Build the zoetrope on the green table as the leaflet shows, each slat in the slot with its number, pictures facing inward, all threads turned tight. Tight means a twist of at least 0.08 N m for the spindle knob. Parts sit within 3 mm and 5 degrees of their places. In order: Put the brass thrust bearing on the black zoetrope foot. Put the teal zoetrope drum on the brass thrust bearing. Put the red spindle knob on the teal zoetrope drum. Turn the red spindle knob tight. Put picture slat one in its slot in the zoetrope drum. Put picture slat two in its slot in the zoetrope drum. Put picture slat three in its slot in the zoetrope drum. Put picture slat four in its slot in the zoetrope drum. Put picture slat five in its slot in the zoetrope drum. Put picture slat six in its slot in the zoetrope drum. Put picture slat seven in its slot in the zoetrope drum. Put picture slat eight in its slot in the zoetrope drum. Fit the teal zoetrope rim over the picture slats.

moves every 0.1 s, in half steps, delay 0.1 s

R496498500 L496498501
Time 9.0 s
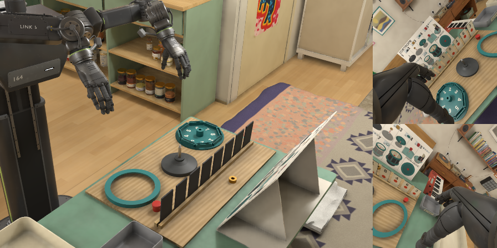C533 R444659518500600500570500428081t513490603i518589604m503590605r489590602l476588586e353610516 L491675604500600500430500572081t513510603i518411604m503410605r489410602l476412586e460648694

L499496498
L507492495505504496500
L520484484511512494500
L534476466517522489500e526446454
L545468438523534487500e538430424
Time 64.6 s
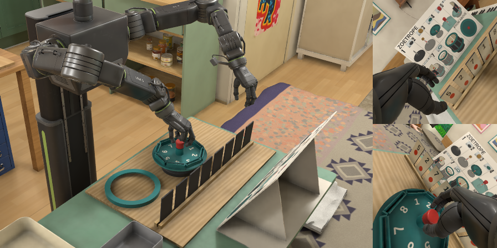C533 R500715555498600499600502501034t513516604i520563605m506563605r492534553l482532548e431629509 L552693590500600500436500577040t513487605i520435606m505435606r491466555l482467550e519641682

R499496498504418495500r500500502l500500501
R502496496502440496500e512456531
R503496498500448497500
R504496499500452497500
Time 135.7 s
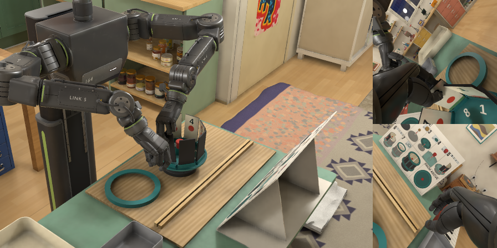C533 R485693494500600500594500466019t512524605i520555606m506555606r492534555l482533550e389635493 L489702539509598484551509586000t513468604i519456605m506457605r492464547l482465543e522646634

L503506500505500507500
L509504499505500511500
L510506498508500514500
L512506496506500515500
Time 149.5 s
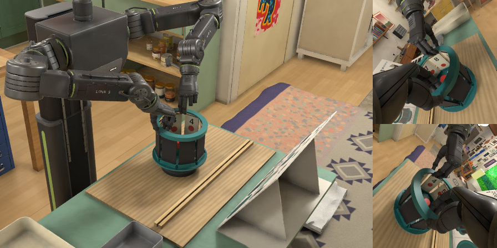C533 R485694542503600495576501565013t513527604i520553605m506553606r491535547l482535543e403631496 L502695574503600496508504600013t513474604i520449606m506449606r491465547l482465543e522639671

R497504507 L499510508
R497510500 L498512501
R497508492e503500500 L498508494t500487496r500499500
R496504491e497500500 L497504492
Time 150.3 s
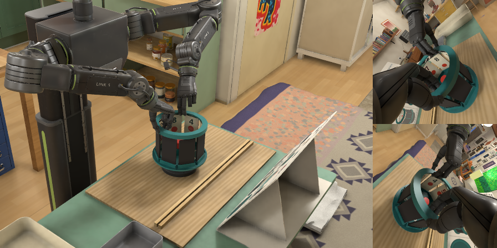C533 R485695542507599489576502565013t513527604i520553605m506553606r491535547l482535543e403629497 L501697574506599490508510599013t512474604i520449606m506449606r491464547l482465543e522641672

hold
R497498500
hold
hold
R497500500504500499500 L498498501503500498500
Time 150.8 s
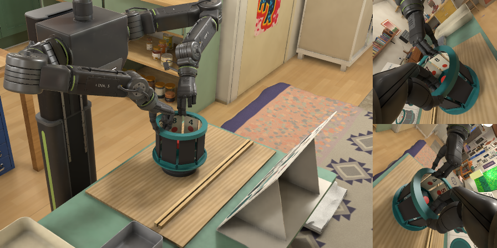C533 R485695541507599489576502565013t513527604i520553605m506553606r491535547l482535543e403629497 L501697574506599490508510599013t512474604i520449606m506449606r491464547l482465543e522641672

R497506500512500499500 L498494501510498498500
R499510498516500498500 L497492500517498496500
R499510498514500500500 L497494500
R499508498 L497500500
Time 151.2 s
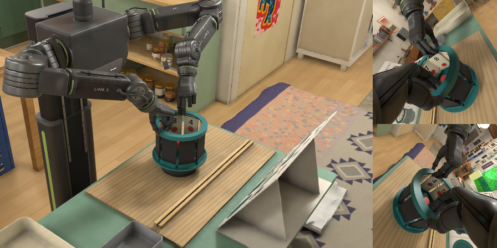C533 R485696541507600495576498565013t513527604i520553605m506553606r491535547l482535543e402632495 L501696574508600496507504600013t512474604i520449606m506449606r491464547l482465543e523639669

R498506501 L498504501
R497506502 L500506503
R497506502
R497506502 L498506501
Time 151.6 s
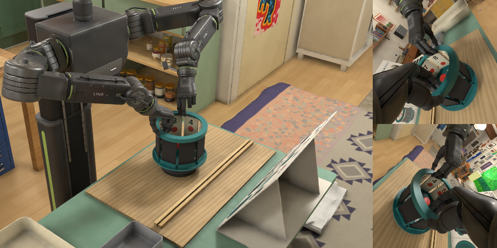C533 R485697541507600497576497565013t513527604i520553605m506553606r491535547l482535543e402633495 L501697574508600497507502600013t512474604i520449606m506449606r491464547l482465543e523639668

R498506501 L498506501
hold
R498502501
hold
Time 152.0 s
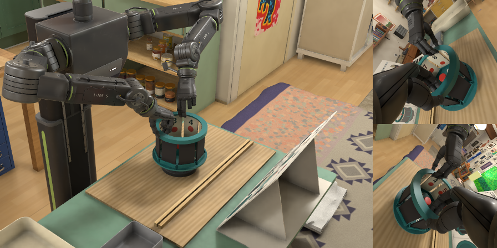C533 R485698541507600497576497565013t513527604i520553605m506553606r491535547l482535543e402634495 L501698574508600497507502600013t512474604i520449606m506449606r491464547l482465543e523640668

L497500502
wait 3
Rt500510497i499495498m499494497 L498500501500502500500t501491497i499505498m499506497
Rt500503499i500498499m500498499 Lt500497499i500502499m500502499
Rt500499500i500501500m500501500 Lt500501500i500499500m500499500
Rt500498500i500501500m500501500 L498498501500500500500t500501500i500498500m500498500
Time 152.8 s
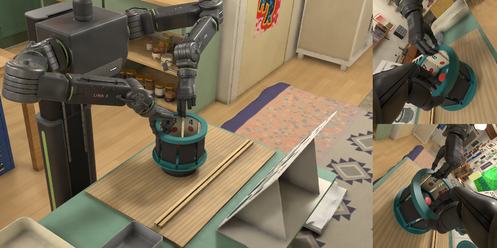C533 R485698541507600497576497565014t512527604i520553605m506553606r491535547l482535543e402634495 L501698574508600497508502600014t512475604i520449605m506448606r491464547l482465543e523640668

Rt500498500i500502500m500502500 Lt500502500i500498500m500498500
R498496501t500498500i500503500m500502500 L498496501t500502500i500498500m500498500
R498484501t500494500i500506500m500506500r500500501l500500501 L498486501t500506500i500493500m500493500r500500501l500500501
R496466498t500493500i500506500m500507500r500499503l500499503 L500470503t500507500i500491500m500492499r500502503l500502502
R492446474r500498506l501498505 L511450509t500505500i500493500r500503504l501503503
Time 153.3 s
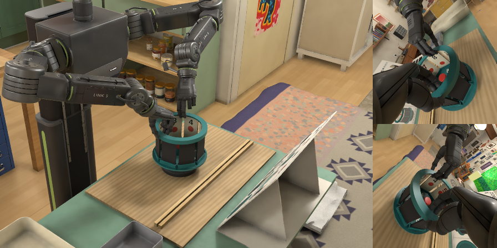C533 R485698541507600497576497565021t512523604i520557605m506557606r491535547l482535543e402633495 L501698574508600497508502600021t512478604i520445606m506445606r491464547l482465543e523639668

R483436444m500502499l500499503e451496493 L528436519r500501504l501501504
R473444402r500500503l501498503e430514488 L564444536r500500503l500500503
R465462373r500501503l501499502e425526487 L596462553r500500502l500500502
R465480373r500500502l501499502e434530490 L618480564r500500502
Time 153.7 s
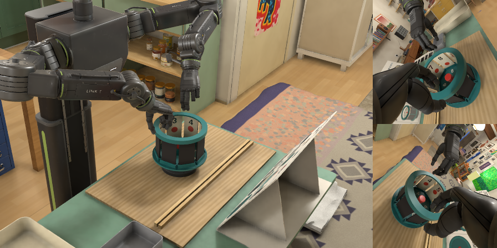C533 R483689534507600497576497565031t512517604i520561605m506562605r491534553l482533547e395633494 L505690576508600497508502600032t512483604i520438606m506438605r492466552l482467547e521637673

R470490394 L623488567l500500501
R480494433r500500501l500500501 L605492558r500500502l500500501
R489496466 L581494546l500500501
L548496530l501500501
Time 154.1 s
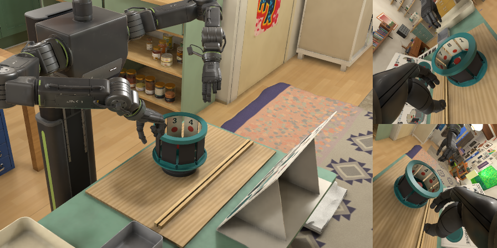C533 R479687517507600497576496565032t512517604i520561605m506562605r491534555l482532549e386637493 L524687585507600497508503600033t512483604i520438606m506438605r492466554l482467549e518640684

Lr500500501
hold
hold
hold
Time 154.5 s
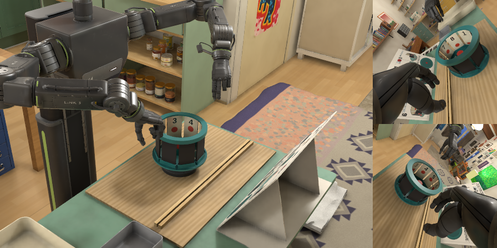C533 R478687515507600497576497565032t512517604i520561605m506562605r491534555l482532550e385638493 L530687589508600497508502600033t512483604i520438606m506438605r492466555l482467550e517642686

hold
hold
hold
L497500500
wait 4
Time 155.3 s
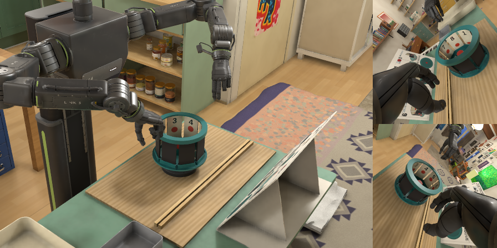C533 R478687515507600497576497565032t512517604i520561605m506562605r491534555l482532550e385637493 L530687589508600497508502600033t512483604i520438606m506438605r492466555l482467550e517642686

hold
hold
hold
hold
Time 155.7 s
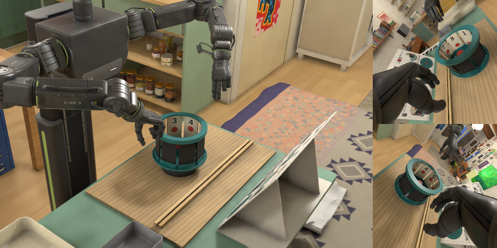C533 R478687515507600497576497565032t512517604i520561605m506562605r491534555l482532550e385637493 L530687589508600497508502600033t512483604i520438606m506438605r492466555l482467550e517642686

hold
hold
hold
hold
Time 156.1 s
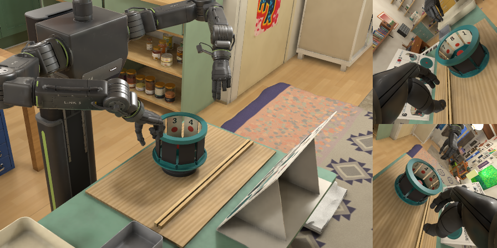C533 R478687515507600497576497565032t512517604i520561605m506562605r491534555l482532550e385637493 L530687589508600497508502600033t512483604i520438606m506438605r492466555l482467550e517642686

done
